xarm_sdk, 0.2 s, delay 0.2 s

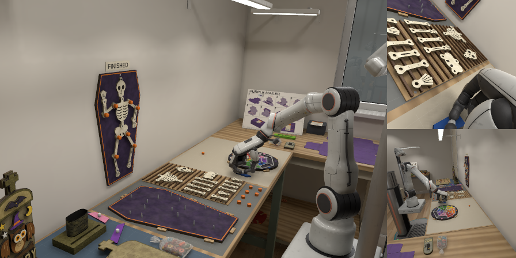R 513 -180 5, -1 0 -100, 84 54 0, 0, tips 25 52 154, 26 81 156, 9 63 89, -14 60 80, -31 59 73. Base. Camera -73 1176 641, 52 -81 -28, -83 -56 5
arm.set_servo_cartesian([512.7, -180.3, 4.8, -179.8, -0.4, 122.6])
arm.set_gripper_position(0)
arm.move_thumb(24.8, 52.2, 153.6)
arm.move_index(25.8, 81.2, 155.7)
arm.move_middle(9.1, 63.1, 89.4)
arm.move_ring(-14.3, 59.9, 80.2)
arm.move_little(-31.1, 59.3, 72.5)
base.move(0.0, 0.0, 0.0)

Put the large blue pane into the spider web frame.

arm.set_servo_cartesian([508.7, -189.0, 39.0, -179.8, -0.4, 116.9])
arm.move_thumb(24.7, 54.6, 152.4)
arm.move_index(25.8, 78.4, 154.5)
arm.move_middle(9.1, 64.0, 89.1)
arm.move_ring(-14.3, 61.9, 79.2)
arm.move_little(-30.5, 59.1, 72.3)
base.move(0.0, -0.1, 0.0)
